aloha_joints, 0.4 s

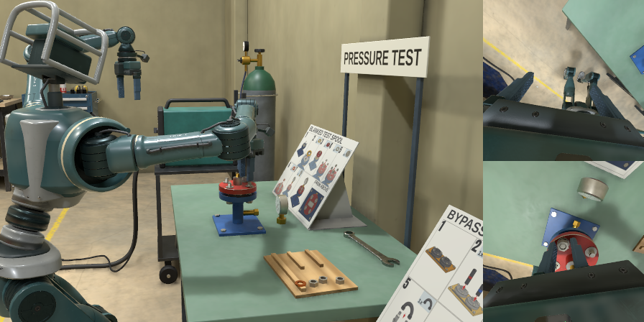R joints 97 39 -86 84 -85 98 -136, 524 -205 150, 1 1 -100, 3 -100 -1, 27. L joints -16 140 41 89 138 -102 30, 390 284 378, 0 0 -100, 0 -100 0, 110. Torso joints 303. Base. Camera -413 -1280 499, 64 74 -21, 76 -65 0
[-0.283, 2.439, 0.718, 1.560, 2.413, -1.777, 0.531, 1.00, 1.695, 0.676, -1.505, 1.469, -1.484, 1.709, -2.371, 0.25, 0.303, 0.000, 0.000, 0.000]

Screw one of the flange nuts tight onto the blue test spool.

[-0.284, 2.439, 0.718, 1.559, 2.413, -1.778, 0.531, 1.00, 1.694, 0.676, -1.505, 1.468, -1.484, 1.709, -2.371, 0.09, 0.303, 0.000, 0.000, 0.000]
